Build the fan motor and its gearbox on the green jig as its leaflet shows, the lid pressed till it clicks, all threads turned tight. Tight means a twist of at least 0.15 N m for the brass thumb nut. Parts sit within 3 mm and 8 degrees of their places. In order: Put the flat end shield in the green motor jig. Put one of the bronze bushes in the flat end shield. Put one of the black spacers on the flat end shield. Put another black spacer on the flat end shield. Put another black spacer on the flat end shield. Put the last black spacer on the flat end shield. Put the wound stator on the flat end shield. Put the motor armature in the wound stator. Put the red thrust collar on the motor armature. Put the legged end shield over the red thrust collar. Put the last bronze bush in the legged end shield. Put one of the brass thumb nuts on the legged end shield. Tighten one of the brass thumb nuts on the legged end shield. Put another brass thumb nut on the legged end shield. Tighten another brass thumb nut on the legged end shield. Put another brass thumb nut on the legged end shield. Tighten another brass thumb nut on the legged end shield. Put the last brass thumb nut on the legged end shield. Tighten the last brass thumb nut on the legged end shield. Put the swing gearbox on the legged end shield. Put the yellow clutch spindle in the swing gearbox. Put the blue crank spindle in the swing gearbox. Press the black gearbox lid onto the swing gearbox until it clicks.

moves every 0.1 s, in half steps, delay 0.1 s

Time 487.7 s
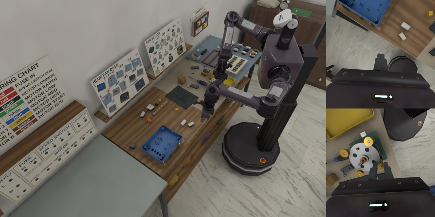C549 R585829588500600500547500412019e607725650 L540805481480598496521508597000e614730442

R501500502500608500500e497508495
R501502502500610500500
R501502502500610500500
R501502502500610500500e497520502
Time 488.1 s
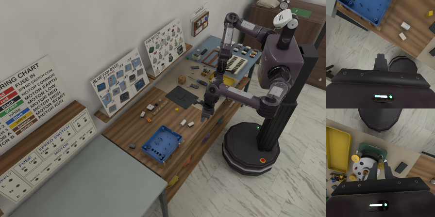C549 R585829588500600500457500410019e607730652 L540805481480598496521508597000e614730442

R501502502500610500500
R501502502500610500500e497506495
R501502502499610498500e498496494
R501502502499610498500
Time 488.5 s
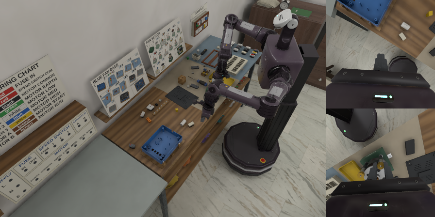C549 R585829588500600500408500462019e607731653 L540805481480598496521508597000e614730442

R501502502500610500500e497512500
R501502502500608500500e497500492
R501502502500608500500e498492494
R501502502500610500500
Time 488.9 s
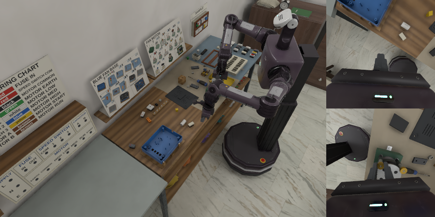C549 R585829588500600500414500551019e607731653 L540805481480598496521508597000e614730442

R501502502500610500500e497514500
R501502502499610498500
R501502502499610498500e499506498
R501502502500598500500e498494494
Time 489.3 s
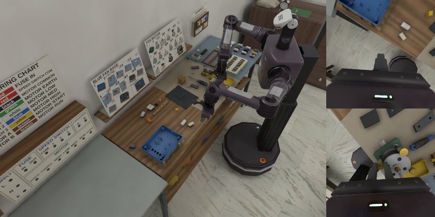C549 R585829588500600500471500596019e607734653 L540805481480598496521508597000e614730442

R501502502500558500500
R501502502500520500500
hold
hold
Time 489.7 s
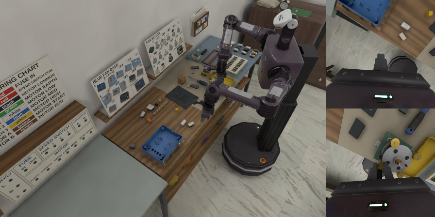C549 R585829588500600500507500600019e607733653 L540805481480598496521508597000e614730442

R501500502500500500500
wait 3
R501500502500500500500
hold
hold
